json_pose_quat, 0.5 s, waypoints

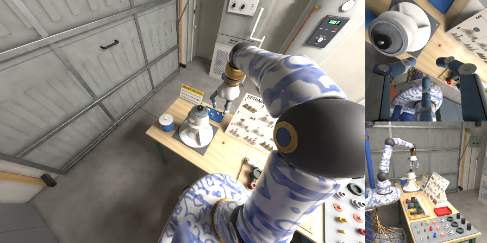R 432 244 1034, 0 -1 -100, 7 -100 1, 44, tips 0 -30 147, 26 15 147, -26 15 147. Base. Camera 0 190 1484, 48 31 -82, 54 -84 0
{"arm": {"position": [0.432, 0.244, 1.034], "rotation": [0.003, 0.999, 0.037, 0.001], "gripper": 0.044, "thumb": [0.000, -0.030, 0.147], "index": [0.026, 0.015, 0.147], "middle": [-0.026, 0.015, 0.147]}, "base": [0.000, 0.000, 0.000]}

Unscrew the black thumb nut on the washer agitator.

{"arm": {"position": [0.419, 0.318, 1.056], "rotation": [0.001, 0.988, -0.153, -0.001]}}
